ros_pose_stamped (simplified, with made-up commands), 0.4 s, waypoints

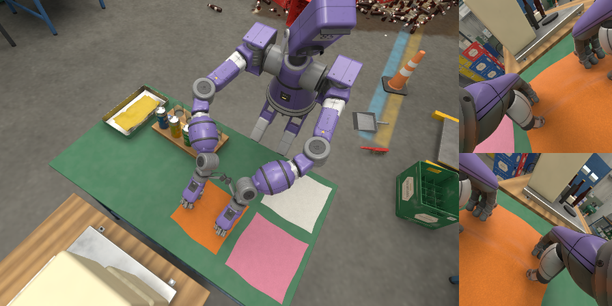R 683 -95 19, 0 0 -100, 99 -10 0, 32, tips 15 23 124, 21 70 125, 4 70 125, -12 71 122. L 699 59 20, 0 1 -100, -99 11 0, 33, tips 15 -23 124, 21 -71 125, 4 -70 125, -13 -71 122. Base. Camera 962 172 1035, -48 -23 -85, -52 85 6
right_pose: {position: {x: 0.6832, y: -0.0953, z: 0.0195}, orientation: {x: -0.743, y: -0.670, z: 0.002, w: 0.001}}
right_gripper: {position: 0.0324}
right_thumb: {thumb_x: 0.0150, thumb_y: 0.0229, thumb_z: 0.1238}
right_index: {index_x: 0.0210, index_y: 0.0703, index_z: 0.1254}
right_middle: {middle_x: 0.0044, middle_y: 0.0704, middle_z: 0.1251}
right_ring: {ring_x: -0.0124, ring_y: 0.0710, ring_z: 0.1219}
left_pose: {position: {x: 0.6995, y: 0.0588, z: 0.0203}, orientation: {x: -0.667, y: 0.745, z: 0.001, w: 0.003}}
left_gripper: {position: 0.0329}
left_thumb: {thumb_x: 0.0155, thumb_y: -0.0225, thumb_z: 0.1241}
left_index: {index_x: 0.0208, index_y: -0.0706, index_z: 0.1249}
left_middle: {middle_x: 0.0040, middle_y: -0.0704, middle_z: 0.1248}
left_ring: {ring_x: -0.0127, ring_y: -0.0712, ring_z: 0.1219}
base: {forward: 0.0000, left: 0.0000, turn_left: 0.000}

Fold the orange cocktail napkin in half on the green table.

right_pose: {position: {x: 0.6831, y: -0.0955, z: 0.0152}, orientation: {x: -0.743, y: -0.669, z: 0.001, w: 0.000}}
right_gripper: {position: 0.0327}
right_thumb: {thumb_x: 0.0151, thumb_y: 0.0227, thumb_z: 0.1239}
right_index: {index_x: 0.0211, index_y: 0.0700, index_z: 0.1249}
right_ring: {ring_x: -0.0124, ring_y: 0.0711, ring_z: 0.1218}
left_pose: {position: {x: 0.6995, y: 0.0591, z: 0.0166}, orientation: {x: -0.667, y: 0.745, z: 0.001, w: 0.003}}
left_gripper: {position: 0.0331}
left_thumb: {thumb_x: 0.0154, thumb_y: -0.0229, thumb_z: 0.1240}
left_middle: {middle_x: 0.0033, middle_y: -0.0699, middle_z: 0.1247}
left_ring: {ring_x: -0.0127, ring_y: -0.0713, ring_z: 0.1218}
base: {forward: 0.0001, left: 0.0000, turn_left: 0.000}
